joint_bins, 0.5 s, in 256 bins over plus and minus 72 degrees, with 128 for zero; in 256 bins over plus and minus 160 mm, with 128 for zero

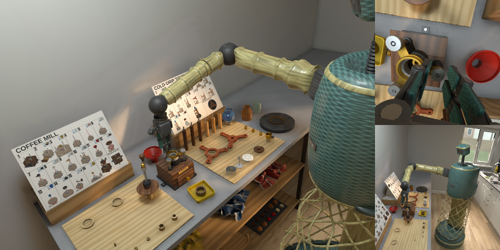R joints 100 51 70 97 -85 -77 10, 782 -307 170, 0 0 -100, 55 -83 0, 31. Torso joints 707. Base. Camera 585 813 968, 6 -85 -52, -99 0 -11

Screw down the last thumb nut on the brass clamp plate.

126 128 130 128 126 127 32 71 131 128 128 128
